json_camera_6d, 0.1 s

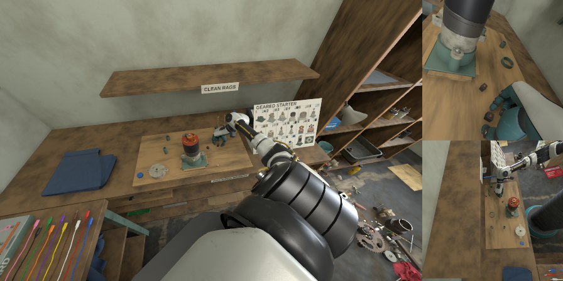R 46 24 891, -4 75 66, -95 -24 21, 16, tips 15 25 125, 15 69 126, 7 44 74, -10 40 66, -21 39 59. Base. Head -44 49. Camera 724, 0 -66 -75
{"arm": {"position": [0.046, 0.024, 0.891], "rotation": [-0.313, 0.619, -0.721, -0.949, -0.238, 0.208], "gripper": 0.016, "thumb": [0.015, 0.025, 0.125], "index": [0.015, 0.069, 0.126], "middle": [0.007, 0.044, 0.074], "ring": [-0.010, 0.040, 0.066], "little": [-0.021, 0.039, 0.059]}, "base": [0.000, 0.000, 0.000], "head": [-0.768, 0.847]}

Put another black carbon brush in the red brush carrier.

{"arm": {"position": [0.046, 0.024, 0.891], "rotation": [-0.312, 0.620, -0.720, -0.949, -0.234, 0.210], "gripper": 0.016, "thumb": [0.015, 0.025, 0.125], "index": [0.015, 0.069, 0.126], "middle": [0.007, 0.043, 0.074], "ring": [-0.010, 0.040, 0.066], "little": [-0.021, 0.039, 0.059]}, "base": [0.000, 0.000, 0.000], "head": [-0.766, 0.847]}
